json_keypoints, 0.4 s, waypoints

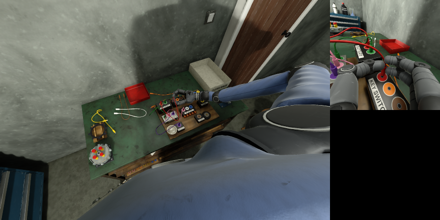R 669 -344 916, 49 83 -25, 87 -49 8, 0, tips 0 -12 159, 15 7 159, -15 12 161. Base. Head -24 58. Camera 118 -37 1744, 48 -21 -85, -40 -92 0
{"arm": {"points": [610.1, -443.6, 946.2, 660.3, -338.7, 914.9, 677.7, -348.5, 916.6], "thumb": [0.0, -12.0, 159.3], "index": [15.2, 7.4, 159.2], "middle": [-15.2, 11.6, 160.7]}, "base": [0.0, 0.0, 0.000], "head": [-0.411, 1.012]}

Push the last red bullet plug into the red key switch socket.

{"arm": {"points": [605.8, -448.6, 944.7, 655.9, -343.7, 913.4, 673.3, -353.5, 915.0], "thumb": [0.0, -7.7, 157.3], "index": [15.2, 6.3, 158.9], "middle": [-15.2, 6.3, 158.5]}}
